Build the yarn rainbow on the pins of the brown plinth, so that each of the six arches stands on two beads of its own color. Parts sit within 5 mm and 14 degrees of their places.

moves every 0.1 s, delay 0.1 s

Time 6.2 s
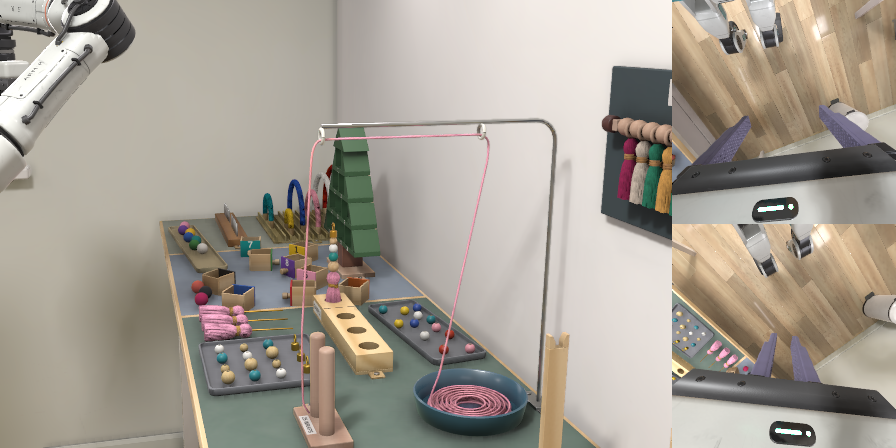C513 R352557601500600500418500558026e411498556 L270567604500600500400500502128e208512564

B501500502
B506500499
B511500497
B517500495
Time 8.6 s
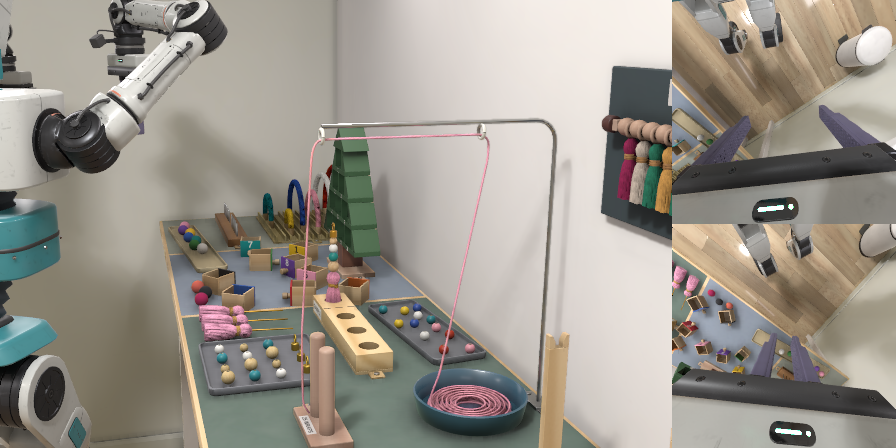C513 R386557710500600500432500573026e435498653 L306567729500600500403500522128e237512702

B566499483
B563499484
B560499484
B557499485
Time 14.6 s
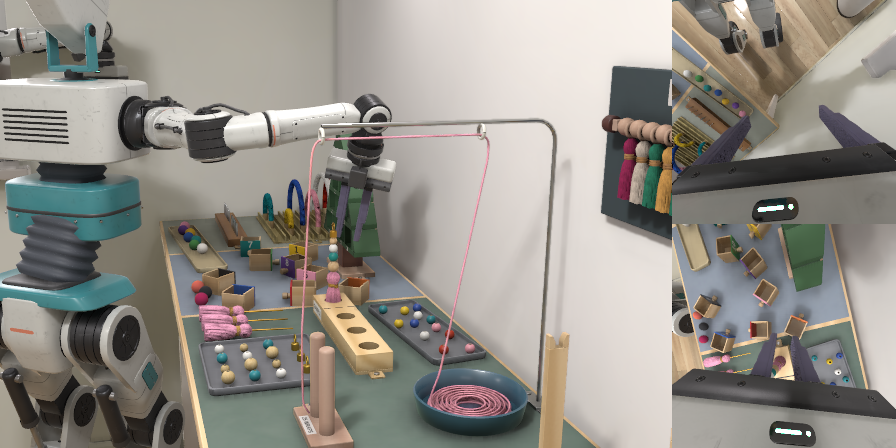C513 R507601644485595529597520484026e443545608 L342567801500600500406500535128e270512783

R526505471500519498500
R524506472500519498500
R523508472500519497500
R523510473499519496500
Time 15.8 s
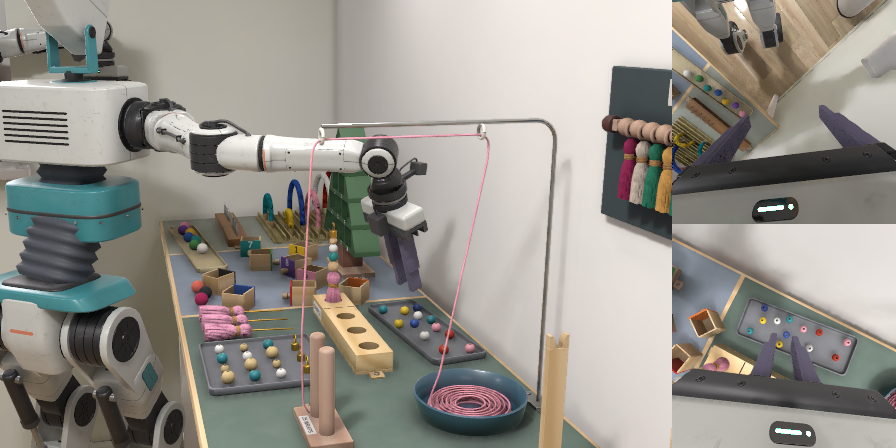C513 R535616608525594524553508415026e445552609 L342567801500600500406500535128e270512783

R515522474497518495500
R514521476497516495500
R510515482497512497500
R506509490498507498500
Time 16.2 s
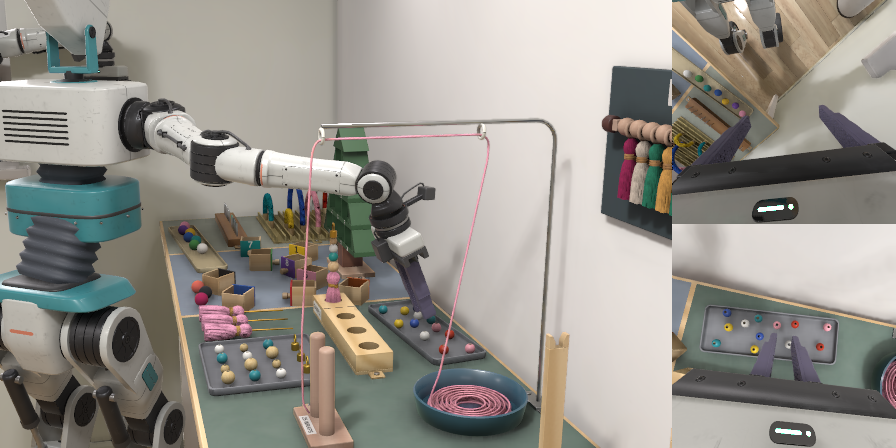C513 R541626597536592513530502405026e445556609 L342567801500600500406500535128e270512783

R503504495499504499500
R502502497
R501501498
hold
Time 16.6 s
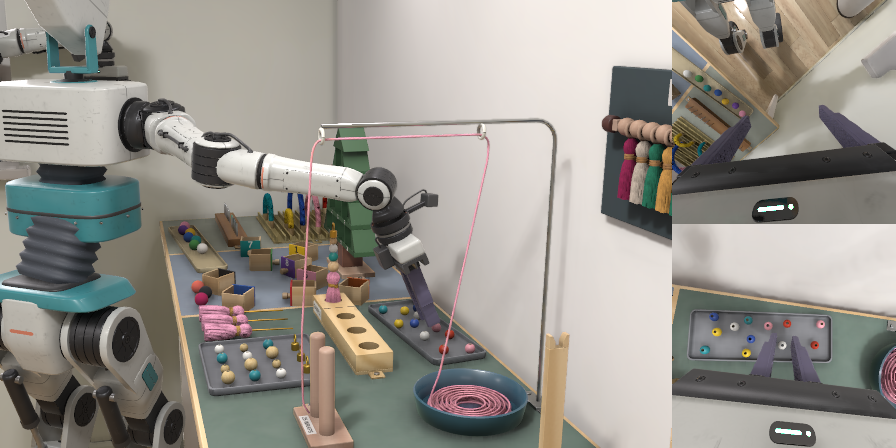C513 R542628595538592510525501403026e445557609 L342567801500600500406500535128e270512783

R500500500
hold
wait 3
R498510501
R497519501e496512501
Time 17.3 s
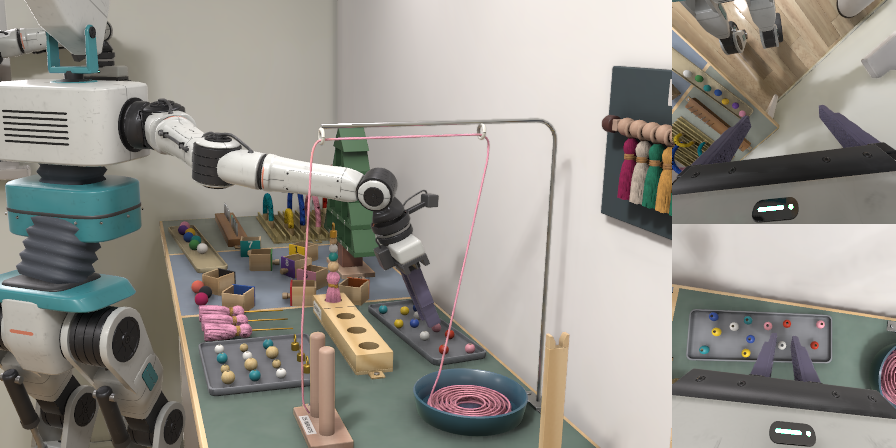C513 R542628595538592510525500403026e445557609 L342567801500600500406500535128e270512783

R498519500e497513502
R499514500
R499508500499501500500
R500502500
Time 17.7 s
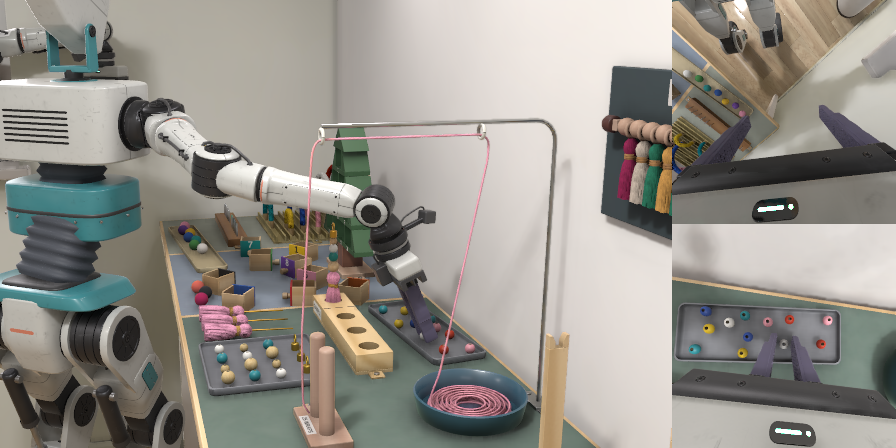C513 R541636595538592510525500403026e445562610 L342567801500600500406500535128e270512783

R500500499500500500500
R500500500500500500485
R500500501500500500500
hold
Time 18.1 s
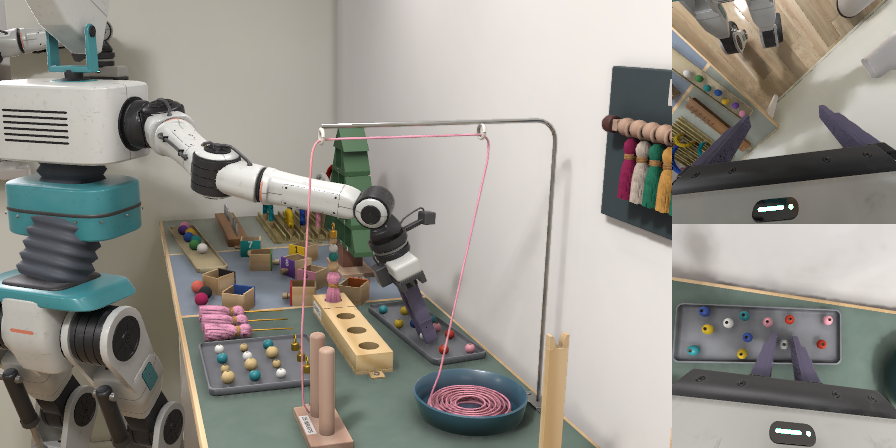C513 R542636595538592509524500403026e445562610 L342567801500600500406500535128e270512783

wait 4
R500500500500500500494
hold
hold
R500485500
R500470501
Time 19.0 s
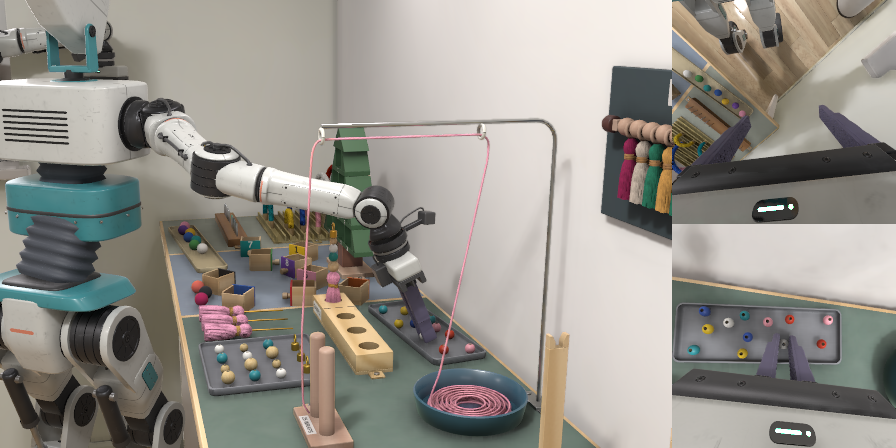C513 R541635595538592509524500403017e444560609 L342567801500600500406500535128e270512783

R499458507502497500500
R499453515504495500500
R497454526505492501500
R495459538507488502500e500487500
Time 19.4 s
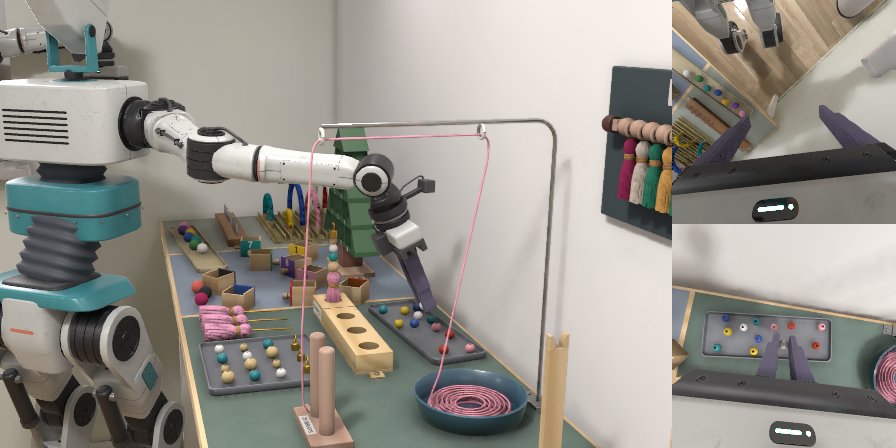C513 R541619598538592513528502404017e443553608 L342567801500600500406500535128e270512783

R491467546508485502500e500495500
R488475550509484502500
R485481551508484502500
R482484553508483502500
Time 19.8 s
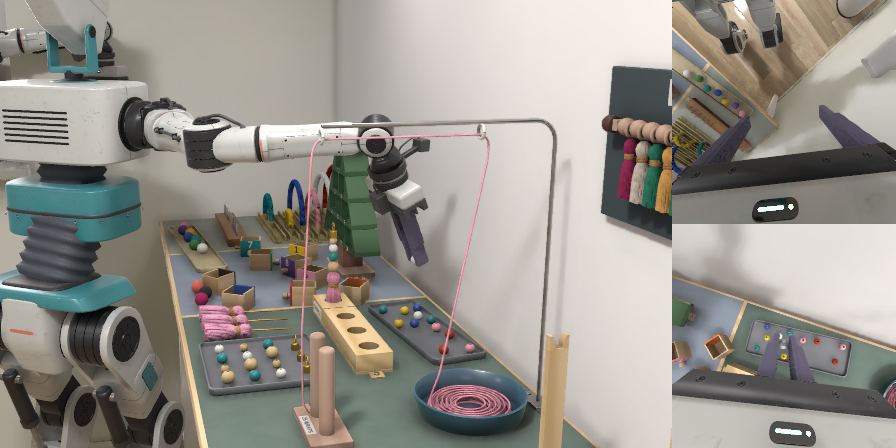C513 R537604617531590530547513413017e443549607 L342567801500600500406500535128e270512783

R479487553507483502500
R477489551506484502500
R474490550506484502500e500507500
R473490550505484502500
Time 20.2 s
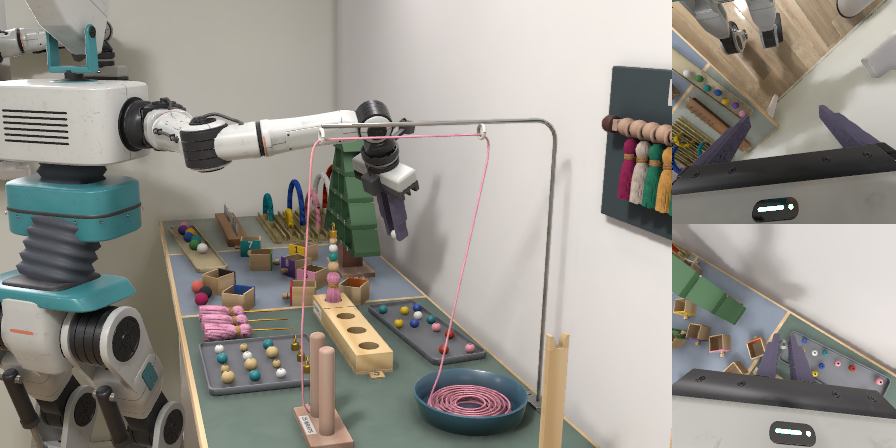C513 R527597643517587546568523431017e441550607 L342567801500600500406500535128e270512783

R472491548504484501500
R470491547503485501500
R468490546503486501500
R467490545503486501500e502505501
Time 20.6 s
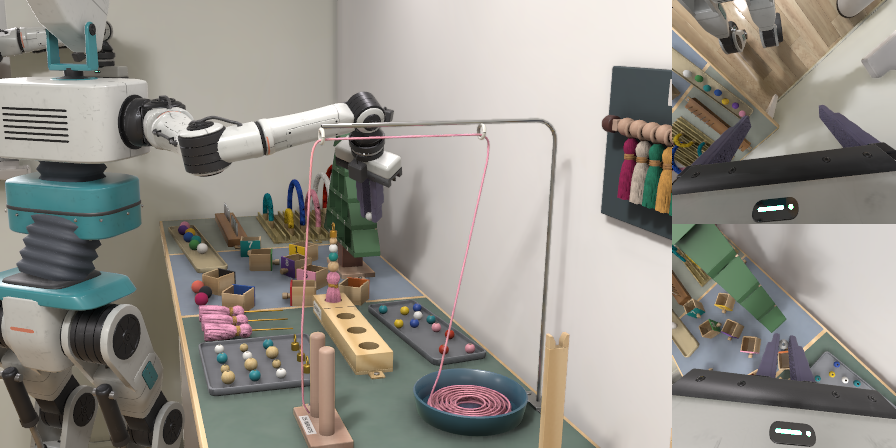C513 R514593664505585553582527449017e441551607 L342567801500600500406500535128e270511783

R467489543502486500500
R466488542502486500500
R465487541501487499500
R464486540501487499500e508500504
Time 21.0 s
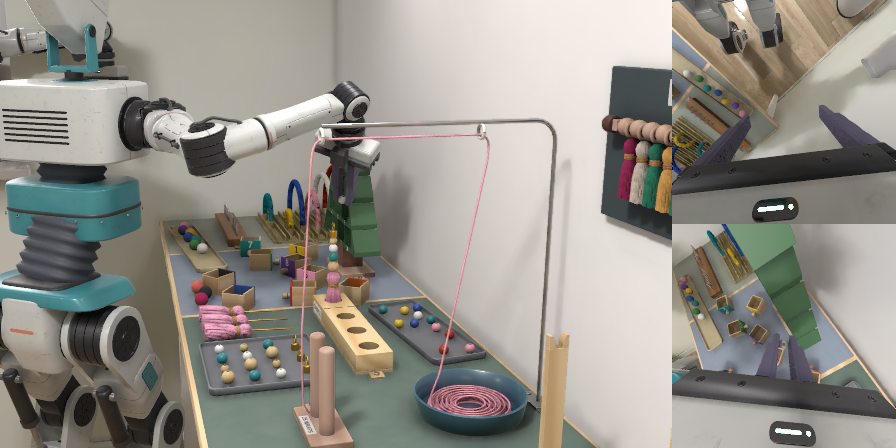C513 R501589681495584554590528466017e442551607 L342567801500600500406500535128e270512783

R464486539501488499500e510500505
R464485538501488498500e513499507
R463483537500489497500
R463482536500490497500
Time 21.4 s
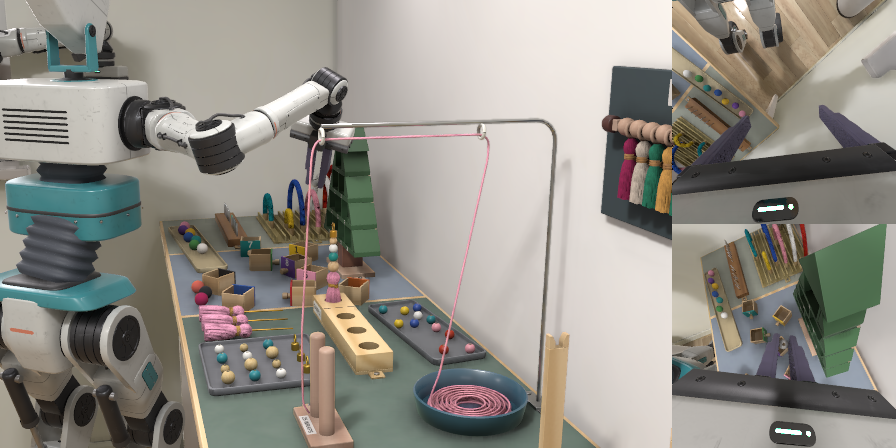C513 R485582698487584553595525484017e447550610 L342567801500600500406500535128e270512783

R463482535501490497500
R463482534500490497500e525496518
R464480534500490496500e529496523
R464479535500491496500e533494529
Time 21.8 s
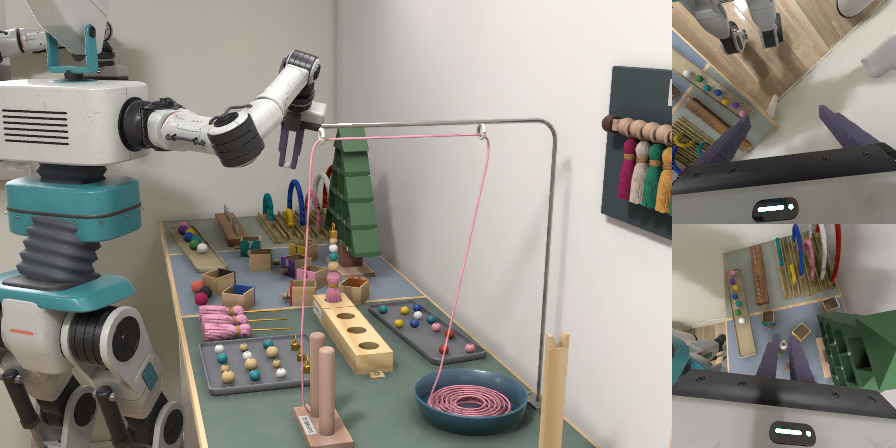C513 R469574714484585550598519498017e456548616 L342567801500600500406500535128e270512783

R464479534500492496500e536494538
R464479534500492495500
R465479534500493495500
R468479532500494496500
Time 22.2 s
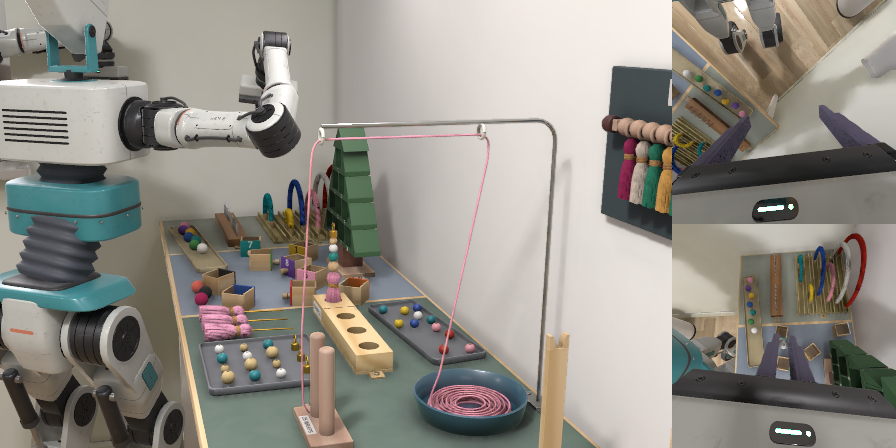C513 R453565729485587547599512511017e472545633 L342567801500600500406500535128e270512783

R480487520500496497500
R493496507
R499499500
hold
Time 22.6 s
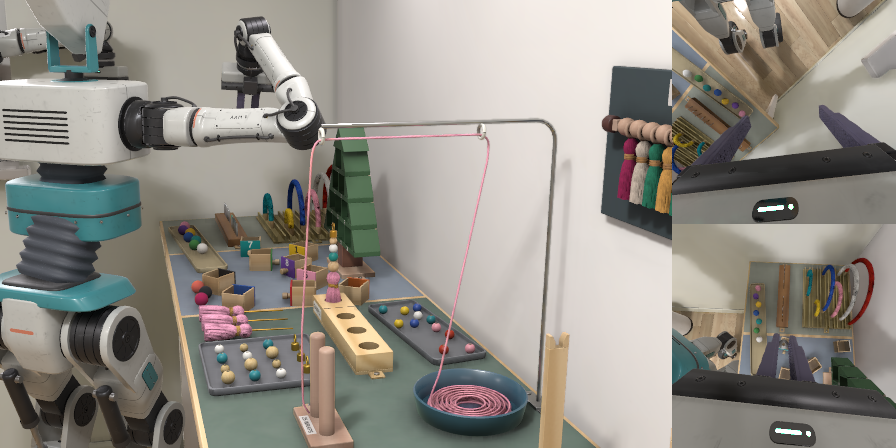C513 R444559738486588546598507516017e482545653 L342567801500600500406500535128e270512783

R498499503
R486492516499497498500
R474483530499495495500e513493580
R469481539499496494500
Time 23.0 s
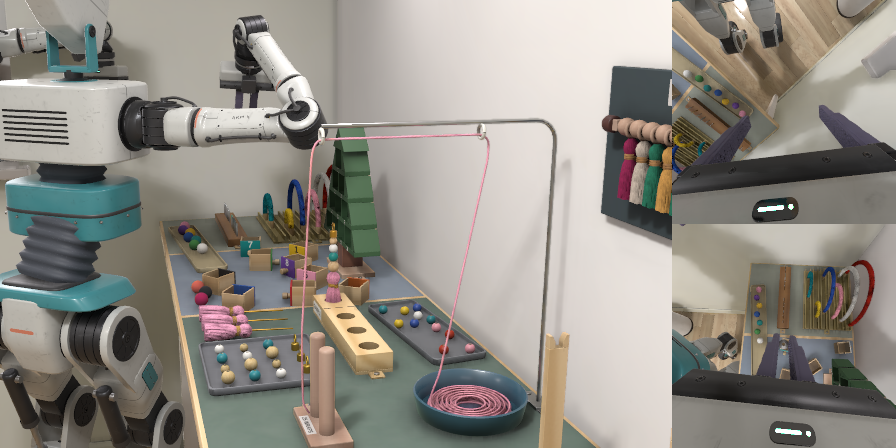C513 R442558740486588546598506518017e484545661 L342567800500600500406500535128e270512783

R468483541499496494500e494476576
R470487542499496495500e487469557
R473491545500497495500e484467543
R477499548500498496500e482476540
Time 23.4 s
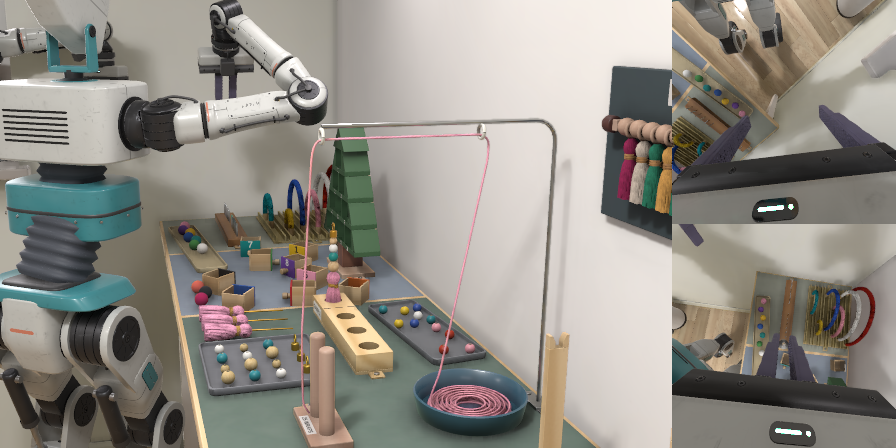C513 R427550760492590542597497524017e481531699 L342567801500600500406500535128e270512783

R481506550500499497500
R486516549500499498500
R489523548499499499500
R493530545
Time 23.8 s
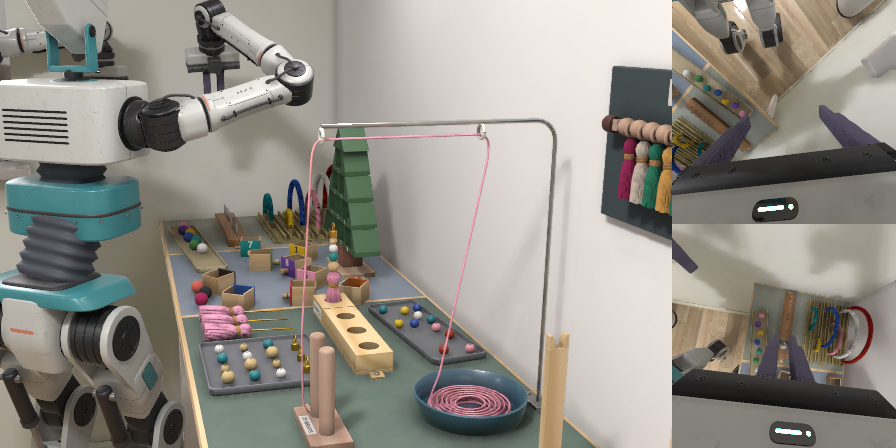C513 R420553779496591540596493526017e475528712 L342567801500600500406500535128e270512783

R496535543500500501500
R498538540500501502500
R499541537
R499544535501500502500
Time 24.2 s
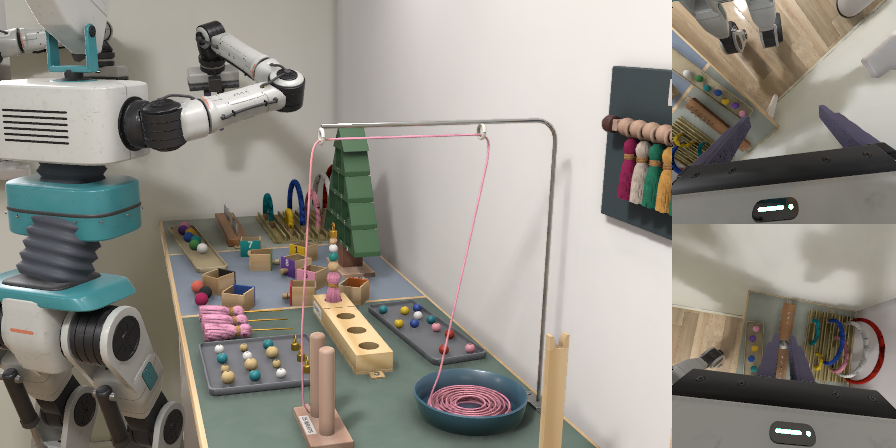C513 R418567798496592538597494525017e469534723 L342567801500600500406500535128e270512783

R500545534501500502500
R502546532500500502500
R502547530500500502500
R502548528500500502500
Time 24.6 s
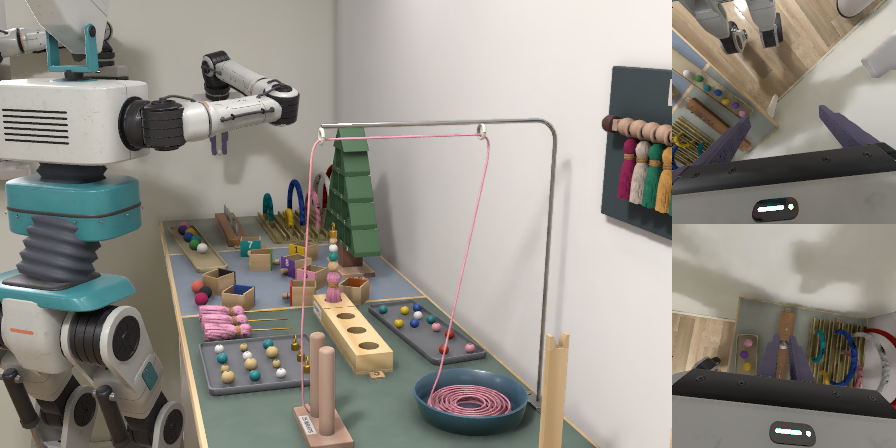C513 R417586812494592538597496525017e466543730 L342567801500600500406500535128e270512783

R502548527501500502500
R501547525501500502500
R501543521
R502531515500500501500
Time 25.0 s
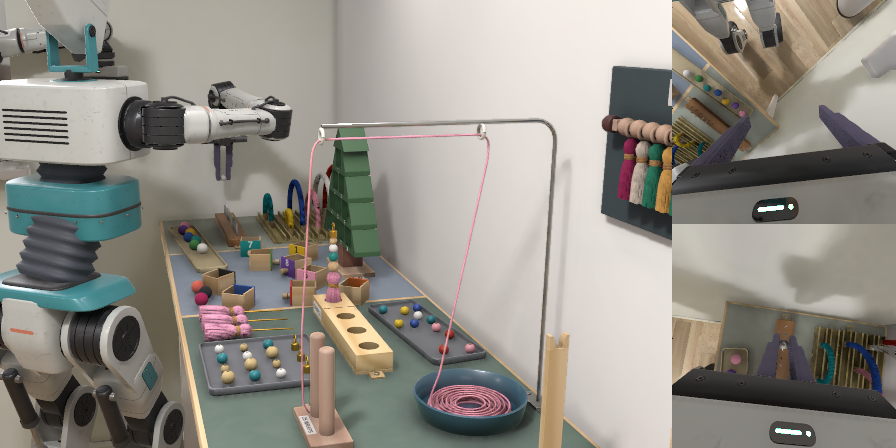C513 R417606824491592537597499525017e461553735 L342567801500600500406500535128e270512783

R502519508
R501510504
R501506502
hold
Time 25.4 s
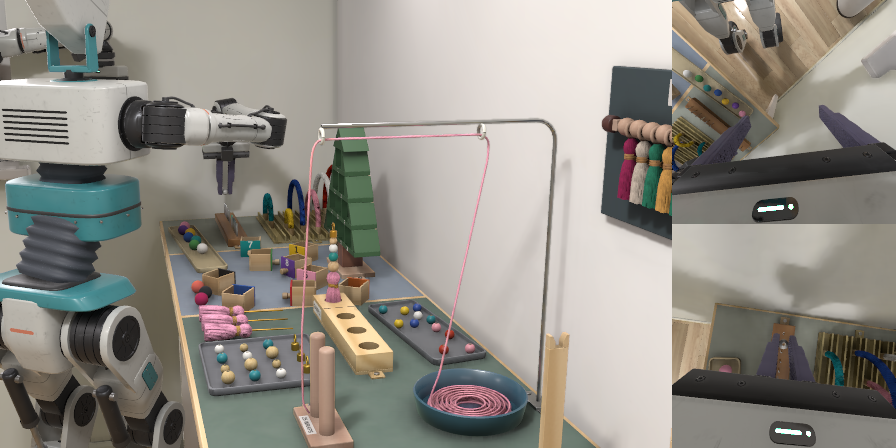C513 R418615829491592537597500525017e458558737 L342567801500600500406500535128e270512783

hold
R500500500
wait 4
R500509501
R500518501
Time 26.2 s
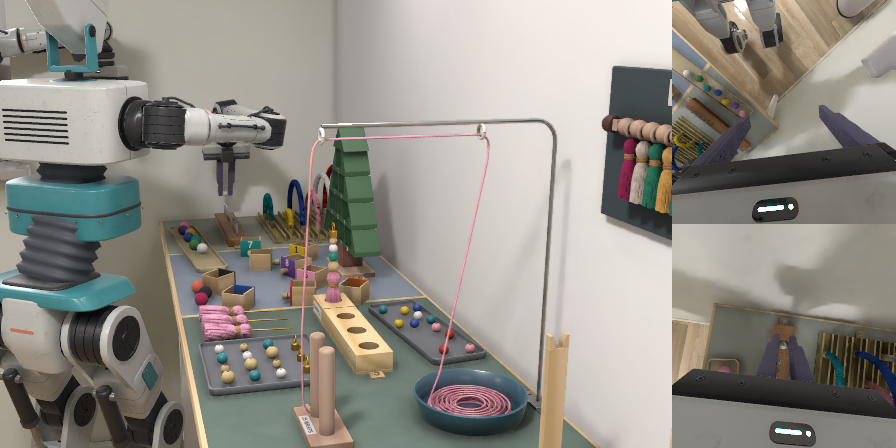C513 R418617829491592537597500525017e457559737 L342567801500600500406500535128e270512783

R500518500
R500513500
R500514500
R500518500
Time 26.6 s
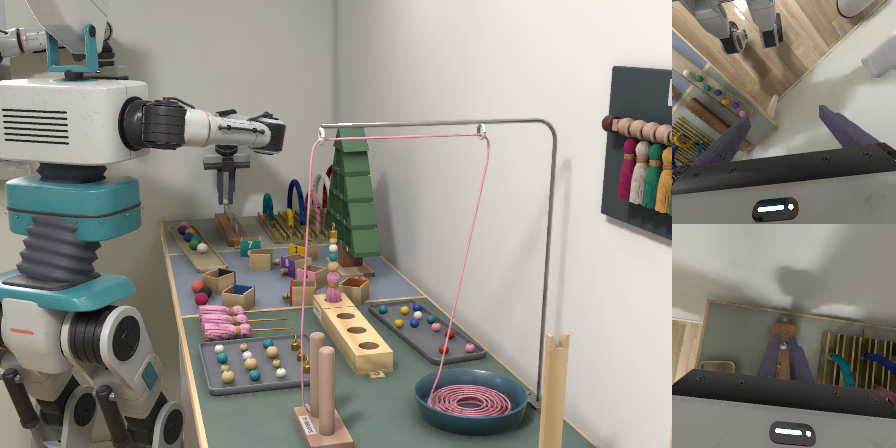C513 R418623829490592537597500525017e457561736 L342567801500600500406500535128e270512783

R500519500
R500515500501500500510
R500509500
R500503500500500500500
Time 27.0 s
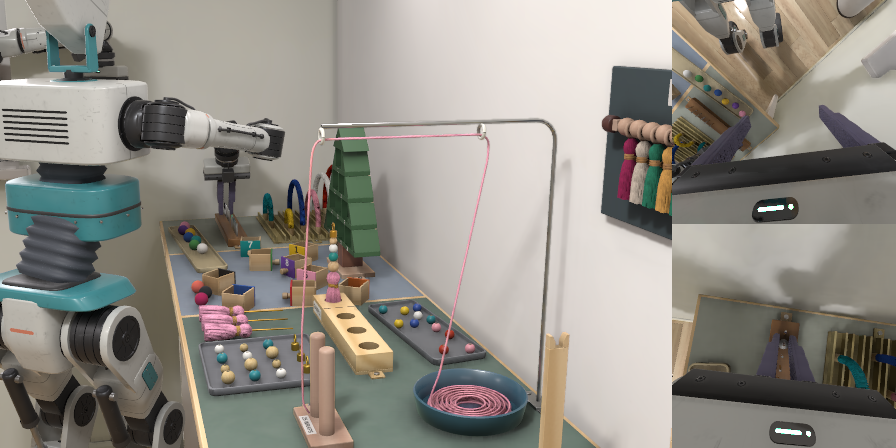C513 R418631829491592538597500525017e456565736 L342567801500600500406500535128e270512783

hold
hold
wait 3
R500486500
R500471500
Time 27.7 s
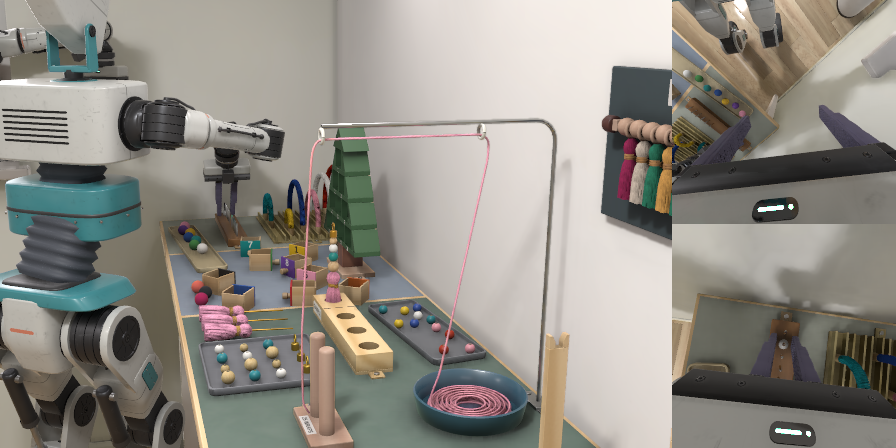C513 R418631829491592538597500525027e456565736 L342567801500600500406500535128e270512783

R501461498
R501456493499501500500e507477498
R503450485499503498500e511471494
R505447476499505497500
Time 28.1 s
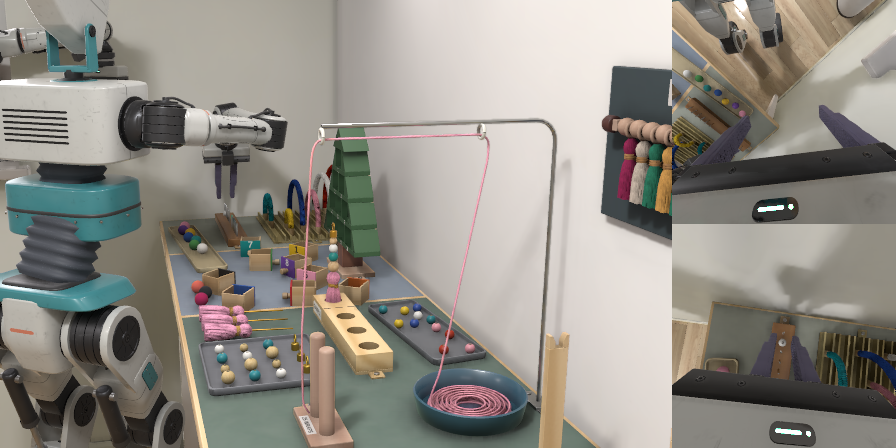C513 R418615828491592538597500524027e459557736 L342567801500600500406500535128e270512783

R508450467499506497500
R511454460498506497500
R513459455498507497500
R514464452497508497500
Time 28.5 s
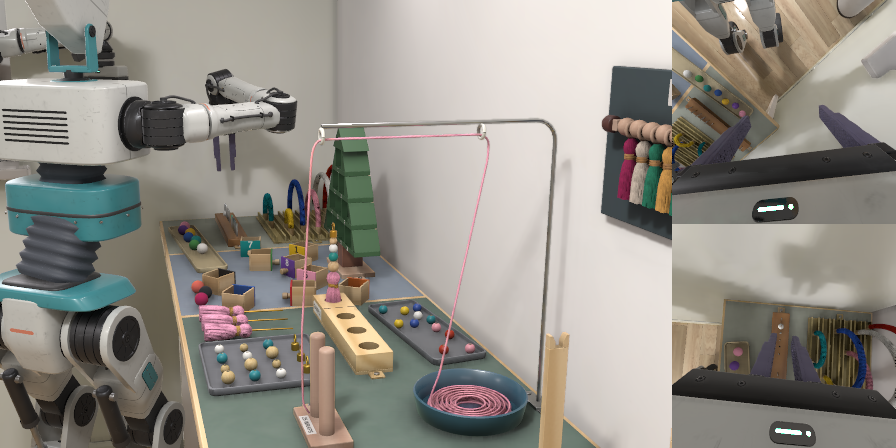C513 R422591812499593537599495515027e468544727 L342567801500600500406500535128e270512783

R516468449497508498500
R518472447497508498500
R520477445497509499500
R521482444497509499500
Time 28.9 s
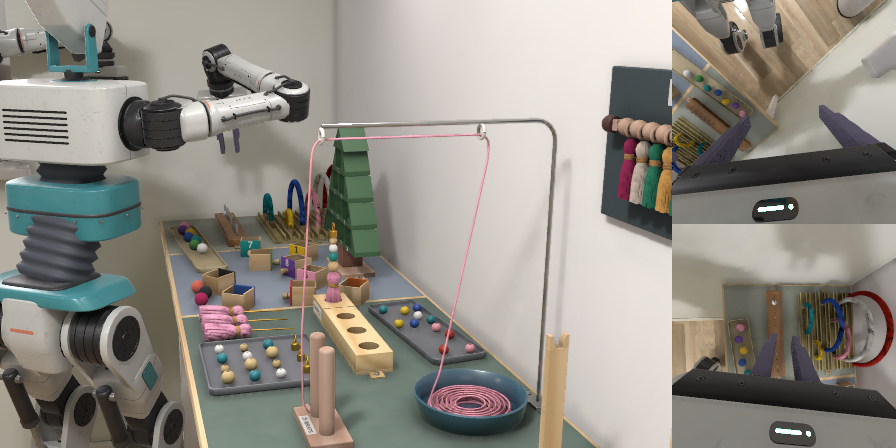C513 R428578793506593535600492505027e474539718 L342567801500600500406500535128e270512783

R523486443497508500500
R525490443497508501500
R527494443497508502500
R528498443497508502500
